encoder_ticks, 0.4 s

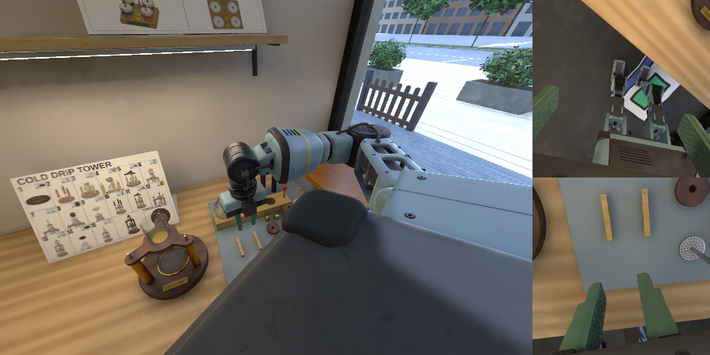R joints 88 66 -80 126 -97 90 -99, 365 -298 196, 1 0 -100, -37 -93 0, 30. L joints 119 37 -64 114 119 -115 87, 329 159 468, 0 0 -100, 0 -100 0, 110. Torso joints 498. Base. Head -50 38. Camera 95 -66 635, 51 -60 -62, -77 -64 0
3051,2804,1133,3479,942,3073,918,30,3399,2467,1316,3347,3403,738,3039,110,498,0,0,2048,1478,2480

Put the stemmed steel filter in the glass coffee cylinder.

2955,2982,1099,3565,869,2964,896,30,3400,2466,1316,3347,3404,738,3040,110,498,0,0,2048,1478,2479
